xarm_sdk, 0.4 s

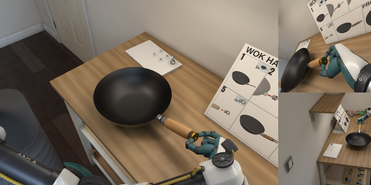R 530 -435 118, -9 92 -39, 97 -1 -25, 16, tips 16 23 108, 18 63 108, 6 45 62, -10 43 56, -22 42 51. Base. Camera 186 -645 732, 39 55 -74, 80 -60 -3
arm.set_servo_cartesian([530.2, -435.4, 117.9, -147.5, -62.7, 60.1])
arm.set_gripper_position(139)
arm.move_thumb(16.0, 23.5, 107.6)
arm.move_index(17.9, 63.5, 108.5)
arm.move_middle(6.2, 44.9, 62.4)
arm.move_ring(-10.3, 43.0, 56.0)
arm.move_little(-22.0, 41.8, 51.1)
base.move(0.0, 0.0, 0.0)

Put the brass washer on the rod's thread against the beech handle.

arm.set_servo_cartesian([530.6, -425.0, 114.3, -147.6, -62.7, 60.1])
arm.set_gripper_position(6)
arm.move_thumb(15.4, 27.3, 104.7)
arm.move_index(19.4, 53.9, 103.7)
arm.move_middle(6.2, 44.4, 62.6)
arm.move_ring(-10.6, 42.6, 55.5)
arm.move_little(-21.3, 40.9, 51.8)
base.move(0.0, 0.1, 0.0)
